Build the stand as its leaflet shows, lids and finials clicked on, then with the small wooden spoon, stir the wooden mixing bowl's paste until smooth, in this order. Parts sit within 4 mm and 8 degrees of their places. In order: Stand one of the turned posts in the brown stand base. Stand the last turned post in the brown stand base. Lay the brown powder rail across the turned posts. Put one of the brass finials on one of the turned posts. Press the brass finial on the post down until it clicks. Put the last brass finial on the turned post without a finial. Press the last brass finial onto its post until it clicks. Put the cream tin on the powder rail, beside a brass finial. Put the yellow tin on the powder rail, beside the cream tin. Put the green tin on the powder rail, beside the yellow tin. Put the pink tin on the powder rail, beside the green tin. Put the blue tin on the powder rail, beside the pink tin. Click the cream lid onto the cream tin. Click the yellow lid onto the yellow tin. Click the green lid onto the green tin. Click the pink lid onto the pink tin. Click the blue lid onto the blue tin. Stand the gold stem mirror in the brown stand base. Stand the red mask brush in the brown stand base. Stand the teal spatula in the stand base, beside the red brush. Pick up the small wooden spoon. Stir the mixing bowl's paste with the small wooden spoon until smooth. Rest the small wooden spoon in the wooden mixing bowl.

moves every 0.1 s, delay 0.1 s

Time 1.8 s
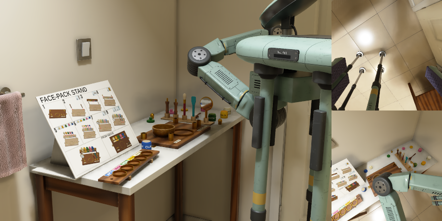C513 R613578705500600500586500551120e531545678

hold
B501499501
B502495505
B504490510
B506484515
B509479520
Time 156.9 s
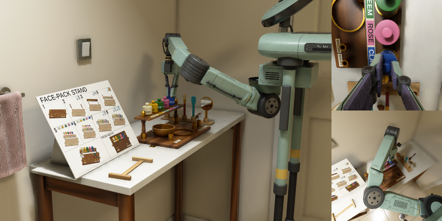C513 R504588739497600491412501548013e526550659

hold
hold
R500503500
R500505500500500500516
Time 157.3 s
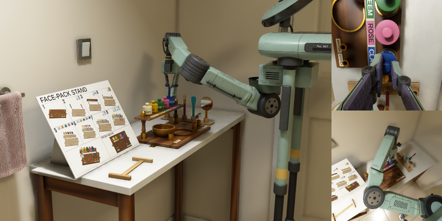C513 R504588739497600491412501548013e526550659

R500505500
hold
hold
hold
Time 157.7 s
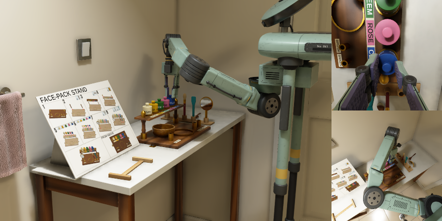C513 R504589739497600491412501548030e526550659

hold
R500499500
R500491500
R501482501500499500500
R506481503500494500500
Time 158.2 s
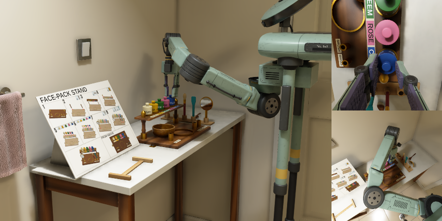C513 R504586739497600491412501547030e526549660

R511488505501489500500
R516495507501484501500
R519499508501481501500
R521500509501479501500e504493502
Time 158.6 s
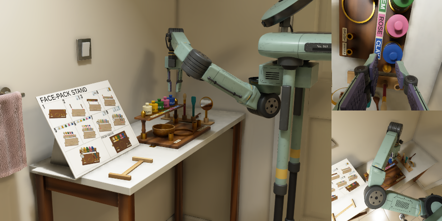C513 R510582742497600491404500528030e529544661

R520501509501480500500e497502503
R520501509502480500500e497502503
R520501509502480500500e497503504
R520501509501479500500e496504505
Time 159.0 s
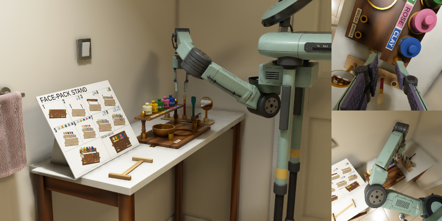C513 R518583745499600493400499500030e528544662

R520501509501479500500e497502505
R520501508501480500500e496504505
R521500509502480501500e497502505
R520501509502480501500e498501506
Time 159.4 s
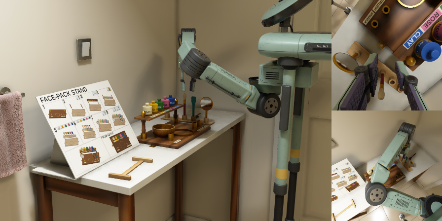C513 R527583749500600495404498471030e526546665

R520501509501479500500e497502507
R520501509501479500500e498500507
R520500509501480500500e497501508
R520501508501480500500e497502508
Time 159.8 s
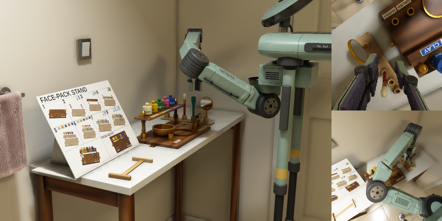C513 R535583753500600496417498445030e526545668

R520501509502480500500e499499507
R520501509502480500500e497501509
R520500509501480501500e497500510
R517501507501480500500e496503510
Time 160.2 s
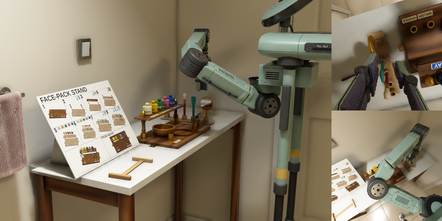C513 R543584756500600499436499423030e525545671

R513502506501481500500e496504508
R511508505501487500500e496505505
R509513504501494500500e498504504
R506511503500498500500
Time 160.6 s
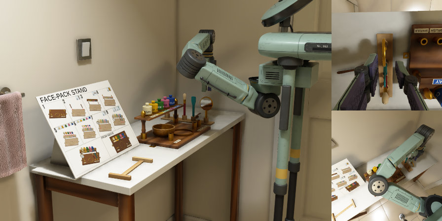C513 R548587758500600500451500413030e523547674

hold
R500500500
hold
hold
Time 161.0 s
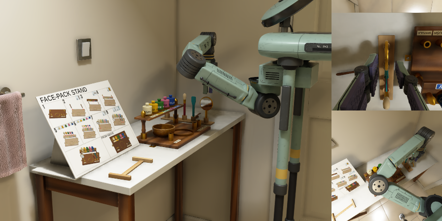C513 R549588758500600500452500412030e523547674

hold
R499508500
R499515500
R499520500
R500520499
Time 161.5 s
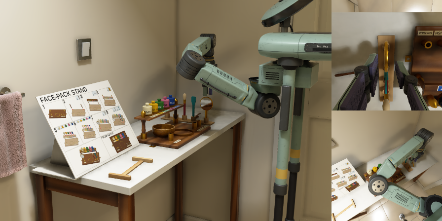C513 R548592759500600500452500412030e523549674

R500519499
R500517500
R500510500
hold
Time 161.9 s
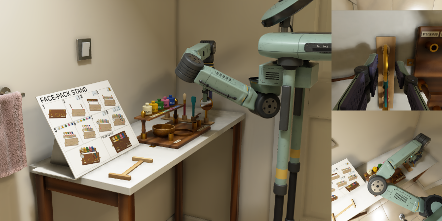C513 R548599758500600499452500412030e521551673

hold
R500500500500500500471
hold
hold
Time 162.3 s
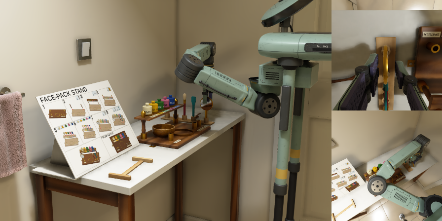C513 R548599758500600500452500412022e521551673

hold
hold
hold
hold
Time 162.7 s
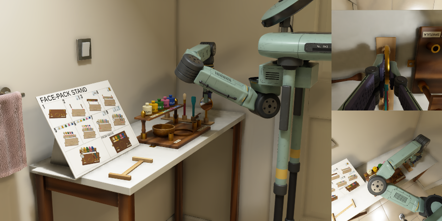C513 R548599758500600500452500412006e521551673

hold
hold
hold
R500498500
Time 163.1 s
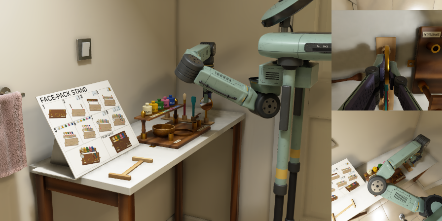C513 R548599758500600500452500412005e521551673

R500491500
R500481500
R500472500
R500467499500501500500
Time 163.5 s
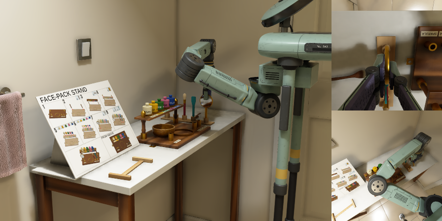C513 R548593758500600500452500412005e523549673

R496470493500504500500
R492478485500508500500
R486487474500513500500e496515480
R483496467500517500500
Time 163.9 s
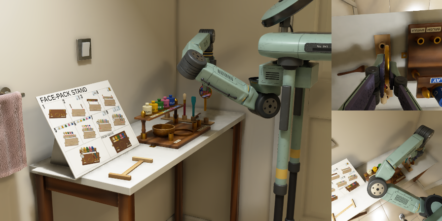C513 R545583753500600500443500418005e523549669

R481500464499519500500e498522469
R480501464499520500500e507511464
R480500464499520500500e515501460
R481500464499519500500e520497459
